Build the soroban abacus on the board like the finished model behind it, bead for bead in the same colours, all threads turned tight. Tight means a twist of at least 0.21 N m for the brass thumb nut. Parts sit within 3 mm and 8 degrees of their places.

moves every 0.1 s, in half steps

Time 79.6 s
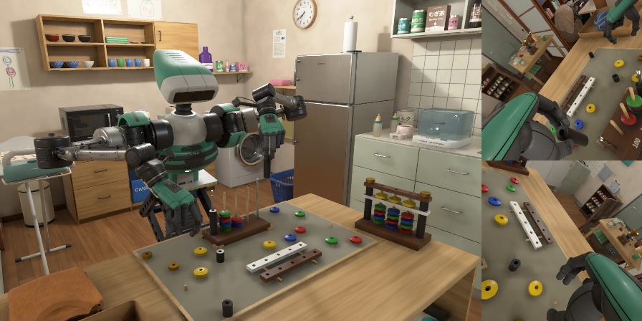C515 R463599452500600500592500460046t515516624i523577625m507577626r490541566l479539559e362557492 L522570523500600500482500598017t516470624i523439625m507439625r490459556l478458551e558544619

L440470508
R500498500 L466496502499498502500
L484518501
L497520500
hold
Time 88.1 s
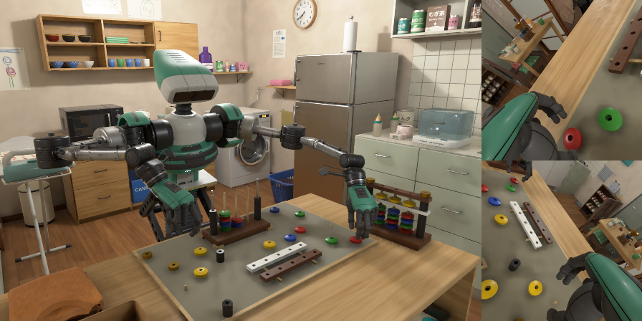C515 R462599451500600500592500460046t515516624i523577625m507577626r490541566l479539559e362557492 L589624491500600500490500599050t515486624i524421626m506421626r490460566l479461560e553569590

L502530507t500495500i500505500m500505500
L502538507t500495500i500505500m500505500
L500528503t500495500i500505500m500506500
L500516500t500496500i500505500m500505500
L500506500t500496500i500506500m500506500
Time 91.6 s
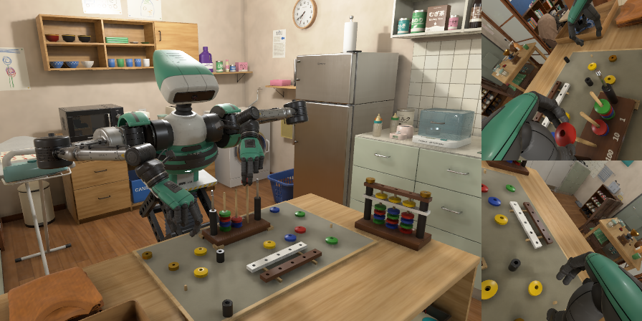C515 R463599451500600500592500460046t515516624i523577625m507577626r490541566l479539559e362557492 L504589517500600501495499600031t515478624i524432626m506432625r490457556l478458550e558547607

L500504500
L502510501
L502512501
L502510501
L500512500
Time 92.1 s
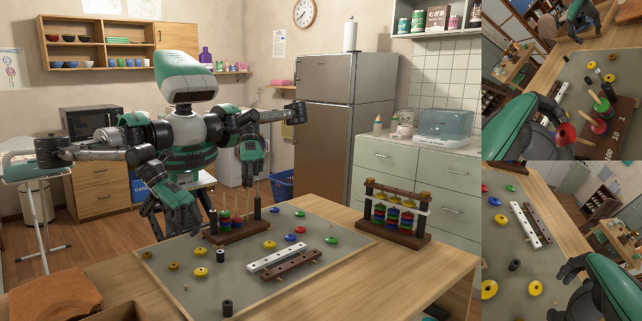C515 R463599451500600500592500460046t515516624i523577625m507577626r490541566l479539559e362557492 L504591517500600500495500600031t515478624i524432626m506432625r490457556l478458550e558548608

L500518500
L500534500
L500550500
L500570500e502524497
L500580500e502528497
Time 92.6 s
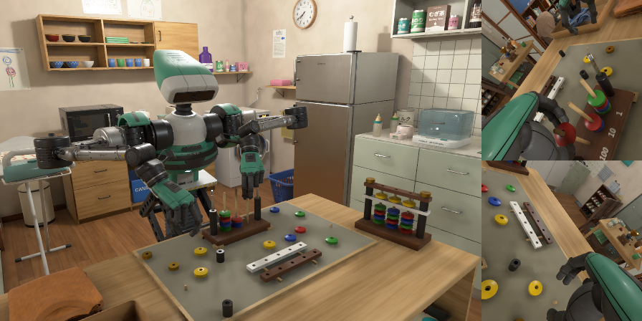C515 R462599451500600500592500460046t515516624i523577625m507577626r490541566l479539559e362557492 L504601517500600501495499600031t515478624i524432626m506432625r490457556l478458550e558552607

L500570500e502526497
L499550502
L499524502
L500508500
hold
hold
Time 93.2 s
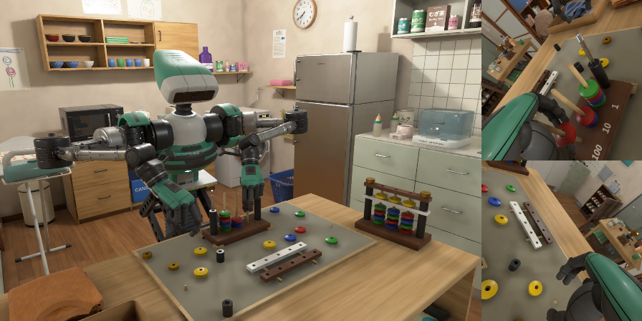C515 R462599451500600500592500460046t515516624i523577625m507577626r490541566l479539559e362557492 L504612517500600501495499600031t515478624i524432626m506432625r490457556l478458550e559556606

hold
L500500500t501492499i500504499m500503499
Lt500499500i500500501m500501500
Lt500501500i500499500m500499500
L499500502t500501500i500498500m500498500
Lt500502500i500498500m500498500
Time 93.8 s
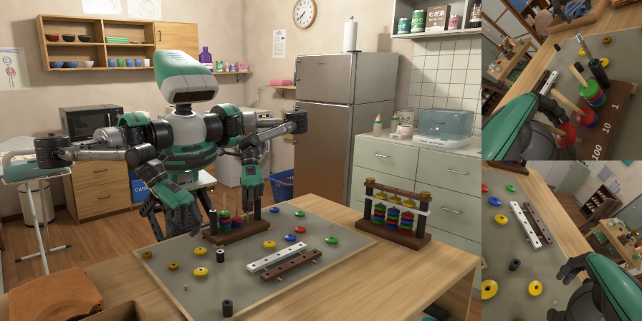C515 R462599451500600500592500460046t515516624i523577625m507577626r490541566l479539559e362557492 L504613517500600500495500600035t515480625i524431626m506430625r490457556l478458550e559556606

L500498500t500502500i500497500m500497500
L500484500t500508500i500491500m500492500r500500503l500501503
L500466500t500506500m500492500r500501504
L499438502t500504500r500502507l501502506
L500414503l500501503
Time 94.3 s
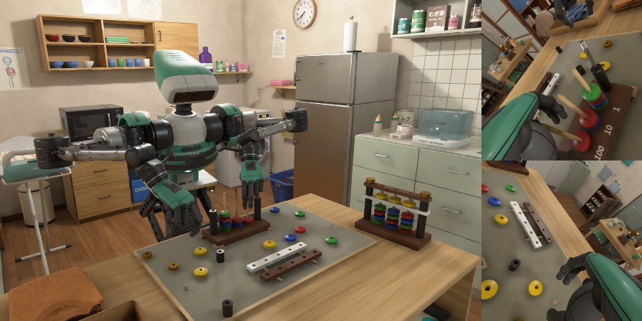C515 R463600451500600500592500460046t515516624i523577625m507577626r490541566l479539559e362557492 L504607517500600500495500600050t515486625i524421626m506421626r490459560l478460554e559554607

L502394501r500500504e495456506
L503394502r500500502l500500502e494452508
L518412509r500500502
L539440518
L565476533500498500500r500500502l500500502
